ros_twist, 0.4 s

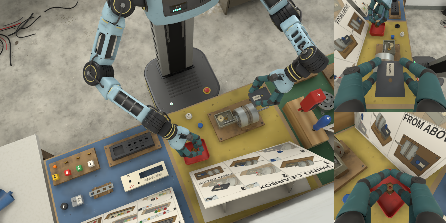R 602 -162 70, 52 51 -68, 70 -71 0, 0, tips 19 -6 131, 19 7 130, -19 13 132, -19 -14 131. L 518 116 162, -1 -69 -73, -100 1 0, 36, tips 19 26 131, 19 -26 131, -19 -33 132, -19 33 132. Base. Camera 826 -289 1165, -35 7 -93, 35 93 -7

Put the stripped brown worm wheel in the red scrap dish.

right_twist: {linear: {x: 0.000, y: -0.001, z: -0.055}, angular: {x: 0.00, y: 0.00, z: 0.00}}
right_gripper: {position: 0.009}
right_thumb: {thumb_x: 0.000, thumb_y: -0.026, thumb_z: 0.002}
right_index: {index_x: 0.000, index_y: 0.027, index_z: 0.003}
right_middle: {middle_x: 0.000, middle_y: 0.022, middle_z: 0.002}
right_ring: {ring_x: 0.000, ring_y: -0.020, ring_z: 0.001}
left_twist: {linear: {x: 0.000, y: 0.000, z: 0.000}, angular: {x: 0.00, y: 0.00, z: 0.00}}
left_gripper: {position: 0.036}
left_thumb: {thumb_x: 0.000, thumb_y: 0.000, thumb_z: 0.000}
left_index: {index_x: 0.000, index_y: 0.000, index_z: 0.000}
left_middle: {middle_x: 0.000, middle_y: 0.000, middle_z: 0.000}
left_ring: {ring_x: 0.000, ring_y: 0.000, ring_z: 0.000}
cmd_vel: {linear: {x: 0.000, y: 0.000}, angular: {z: 0.000}}
